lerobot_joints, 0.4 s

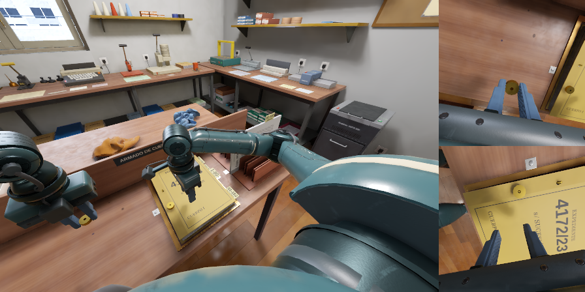R joints 62 37 -66 116 72 -105 159, 392 -131 96, 0 0 -100, 100 5 0, 40. L joints 108 34 -109 110 -82 77 76, 428 115 154, 6 1 -100, 5 -100 0, 22. Torso joints 439. Base. Head -35 38. Camera 100 -49 511, 65 -45 -62, -57 -82 0
{"right_j1.pos": 62.0, "right_j2.pos": 37.0, "right_j3.pos": -65.6, "right_j4.pos": 115.8, "right_j5.pos": 72.4, "right_j6.pos": -105.2, "right_j7.pos": 159.0, "right_grip.pos": 37, "left_j1.pos": 108.4, "left_j2.pos": 34.0, "left_j3.pos": -108.9, "left_j4.pos": 109.9, "left_j5.pos": -81.9, "left_j6.pos": 76.6, "left_j7.pos": 75.5, "left_grip.pos": 20, "t1.pos": 438.5, "forward.pos": 0.0, "left.pos": 0.0, "turn_left.pos": 0.0, "pan.pos": -34.9, "tilt.pos": 38.1}

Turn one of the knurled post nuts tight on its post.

{"right_j1.pos": 59.4, "right_j2.pos": 56.8, "right_j3.pos": -58.6, "right_j4.pos": 127.8, "right_j5.pos": 80.1, "right_j6.pos": -104.0, "right_j7.pos": 152.6, "right_grip.pos": 37, "left_j1.pos": 104.6, "left_j2.pos": 19.7, "left_j3.pos": -109.2, "left_j4.pos": 95.9, "left_j5.pos": -80.3, "left_j6.pos": 73.5, "left_j7.pos": 93.7, "left_grip.pos": 0, "t1.pos": 438.1, "forward.pos": 0.1, "left.pos": 0.0, "turn_left.pos": 0.0, "pan.pos": -34.9, "tilt.pos": 38.1}
